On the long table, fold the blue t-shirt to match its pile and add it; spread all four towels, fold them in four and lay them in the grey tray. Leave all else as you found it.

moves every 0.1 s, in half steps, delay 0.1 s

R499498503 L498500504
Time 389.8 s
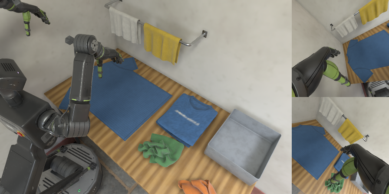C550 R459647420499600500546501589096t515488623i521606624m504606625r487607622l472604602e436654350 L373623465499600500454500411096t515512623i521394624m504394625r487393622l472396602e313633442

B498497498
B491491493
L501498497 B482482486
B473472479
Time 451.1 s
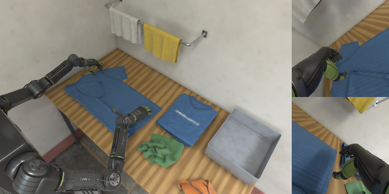C550 R495758428523594526562465570070t515504624i521589626m504589625r487590622l472590609e459729323 L410747522509599511435514426050t515486624i521421625m504421625r488420622l472418609e334718450

hold
hold
hold
R497498499
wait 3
B502500500
B509500500
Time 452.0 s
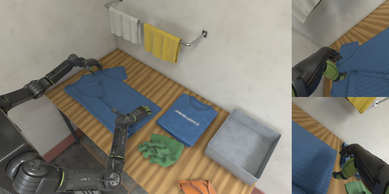C550 R495758429523594526562465570070t515504624i521589626m504589625r487590622l472590609e459729323 L410747522509599511435514426050t515486624i521421625m504421625r488420622l472418609e334718450

B518500500
B527500501
B535501501
B542501501
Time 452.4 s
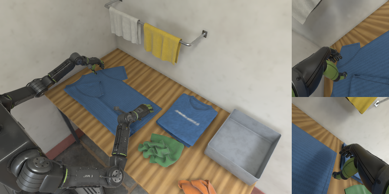C550 R500758435523594526562465571070t515504624i521589626m504589625r487590622l472590609e466729332 L415747528509599511435514425050t515486624i521421625m504421625r488420622l472418609e341718458

R499498498 B548501501
B551500501
B552500500
B551501501
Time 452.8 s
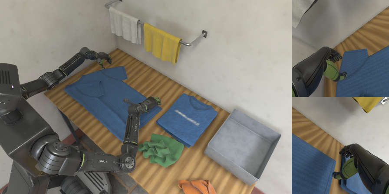C550 R514758452523594526562465571070t515504624i521589626m504589625r487590622l472590609e480729348 L429747544509599511435514425050t515486624i521421625m504421625r488420622l472418609e355718474

B550501501
B546501501
B540500501
B533500501
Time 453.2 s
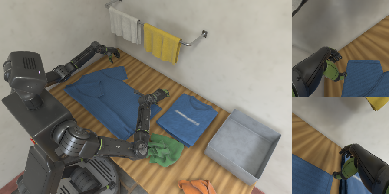C550 R528759470523594526561466571070t515504624i521589626m504589625r487590622l472590609e494729363 L443747562509599510435514425050t515486624i521421625m504421625r488420622l472418609e367718489

B526500500
B516501500
B507500500
hold
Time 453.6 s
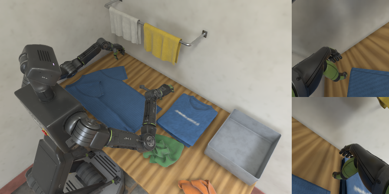C550 R534758476523594526561466571070t515504624i521589626m504589625r487590622l472590609e499729369 L448747568509599510435514425050t515486624i521421625m504421625r488420622l472418609e372719495

hold
hold
hold
hold
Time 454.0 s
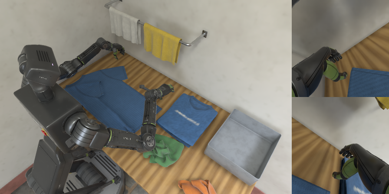C550 R533758475523594526561465571070t515504624i521589626m504589625r487590622l472590609e499729369 L448747567509599511435514425050t515486624i521421625m504421625r488420622l472418609e372718495

hold
hold
hold
hold
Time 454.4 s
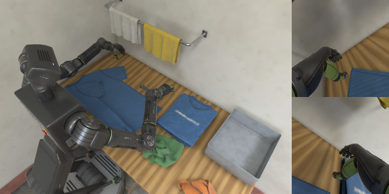C550 R533758475523594526561465571070t515504624i521589626m504589625r487590622l472590609e499729369 L448747568509599511435514425050t515486624i521421625m504421625r488420622l472418609e372718495

R493500493497500502500t500502500i500498500m500498500r500498500l500499500 L498504497498500501500t500499500i500501500r500501500l500501500
R487502484493500507500t500508500r500494500l500496500 L497510495497500502500t500494500i500503500m500501500r500503500l500503500
R483502478491500508500t500505500i500497500m500495500r500496500l500497500 L495514492497500502500t500497500m500503500
R481502474489500509500t500506500i500496500m500495500r500495500l500499499 L493518490496500505500t500492500i500504500r500504500l500504500
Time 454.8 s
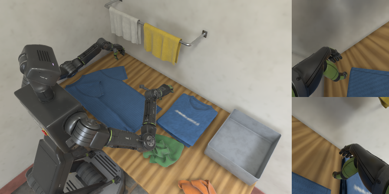C550 R531759473520595523563470572064t515509624i521588626m504588625r487586622l473585610e499728368 L448749567508599509435512425046t515483624i521423625m504421625r488422622l472420609e372719495

R477504472486500512500t500505500i500496500m500495500r500495500l499502499 L492522491496500505500t500499500m500504500r500503500
R476504470484500513500i500491500m500490500l499497498 L493522490493500504500t500493499i500504499m500502499r500504500l500504500
R475504469484500513500t500504500i500491500m500495500r500495500l499496498 L493524490493502504500t500499500i500503500m500504500r500503500
R475506469484500513500t500504500i500491500m500495500r500495500 L493522490496502505500t500494499i500504500m500501500r500504500l500503500
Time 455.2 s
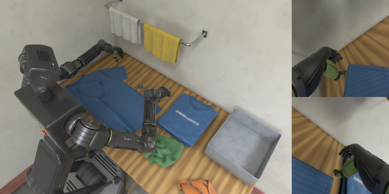C550 R525760466510599512565484575049t515514624i521579626m504578625r487581622l473579610e500727366 L446755565504600504434506425036t515477624i521427625m504425625r488426622l472425609e373720494

R476506470486500512500t500504500i500494500m500495500r500495500 L492522491496500505500t500500501m500503501
R478504474488500510500t500509500i500494500r500495500l500495500 L493520490495500503500t500495500i500503500m500501500r500503500l500503500
R483502478489500509500t500503500i500495500m500495500r500495500l500494500 L495516492495500503500t501486497i500507498m500504499l500502500
R485502481491500508500t500504500m500495500r500495500 L496512493t500498500i500502500m500501500
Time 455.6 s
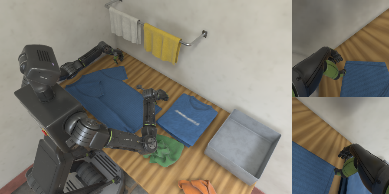C550 R521762460503600502566497575036t515521624i521571626m504573625r487574622l472574609e501727365 L445760563501600501434501425027t516472624i521432625m504428625r488430622l472428609e373721494

R491500489494500506500t500501500i500498500m500499500r500496500 L497506495498500501500t500493498i500505499m500504499
Rt501509499i500495499m500498500l500499500 Lt499508502i500497501m500501501
R499498498t500503500i500500499
Rt500504499i500498499m500498499 Li500496501
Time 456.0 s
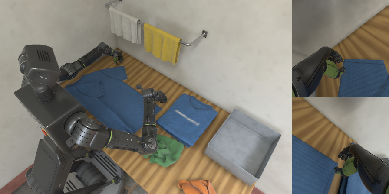C550 R520762459500600500566500575027t516527624i521567625m504570625r487570622l472572609e501727365 L444761563500600500434500425026t515472624i521432625m504430625r488430622l472428609e373721494

Rt499498500i500503500m500499500 L500498500
R500508493t500498501i500502501 L504506499
R501518487 L510514501t500501500
R503522486 L513518501
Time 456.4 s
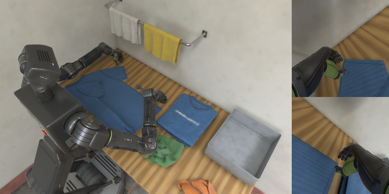C550 R520764458500600500566500575030t515524624i521570626m504569625r487570622l472572609e501727364 L446763563500600500434500425029t515475625i521431625m504430626r488430622l472428609e374720493

R502520489 L510518501
R501522490 L507518500
R500522493 L504520499
R499522496 L503520501
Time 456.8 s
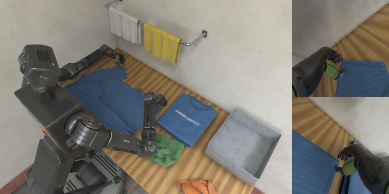C550 R520769456500600500566500575030t515524625i521570626m504569625r487570622l472572609e500729361 L448767564500600500434500425030t515475624i521431625m504430626r488430622l472428609e377720493

R499522498 L502522499
R499522498 L501522497
R499522498 L498522497
R499512498 L496512498
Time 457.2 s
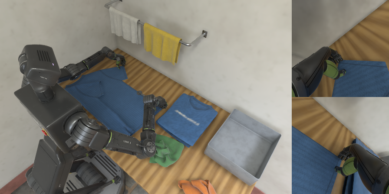C550 R520774456500600500566500575030t515524625i521570626m504569625r487570622l472572609e499731361 L448772564500600500434500425030t515475624i521431625m504430626r488430622l472428609e379721492

hold
R499498498 L499496498
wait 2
R499500498 L499500498
R499504498 L499502498
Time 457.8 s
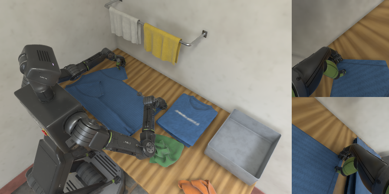C550 R520775456500600500566500575030t515524625i521570626m504569625r487570622l472572609e498731361 L448773564500600500434500425030t515475624i521431625m504430626r488430622l472428609e379721492

R499506498 L499504498
R499506498 L499504498
L499506498
Rt499500499 L499508498
